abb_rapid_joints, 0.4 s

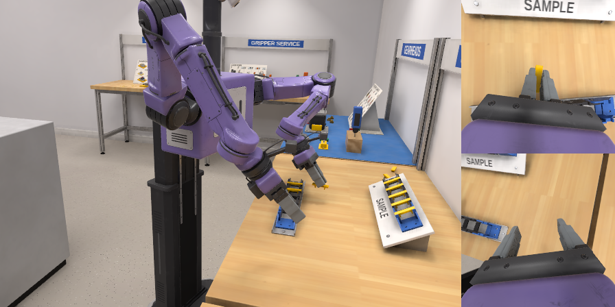R joints 163 24 -16 125 63 -27 70, 488 -291 161, 49 41 -77, 64 -77 0, 75. L joints 100 42 61 137 13 96 82, 424 120 76, 60 6 -80, 10 -99 0, 14. Torso joints 743. Base. Camera 775 -1033 537, -50 81 -30, 85 53 2
T_ROB_R: MoveAbsJ [163.1,23.8,-16.4,125.1,63.5,-27.0,69.6], vmax, fine, tool0;
T_ROB_R: g_MoveTo 74.9;
T_ROB_L: MoveAbsJ [100.3,41.9,61.1,137.3,13.1,96.1,82.2], vmax, fine, tool0;
T_ROB_L: g_MoveTo 13.9;
Set_torso [742.5];
Set_base [0.0,0.0,0.0];

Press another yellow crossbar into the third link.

T_ROB_R: MoveAbsJ [163.2,23.8,-16.3,125.2,63.5,-27.0,69.6], vmax, fine, tool0;
T_ROB_L: MoveAbsJ [97.3,16.1,66.7,132.3,14.6,118.2,96.7], vmax, fine, tool0;
T_ROB_L: g_MoveTo 0.0;
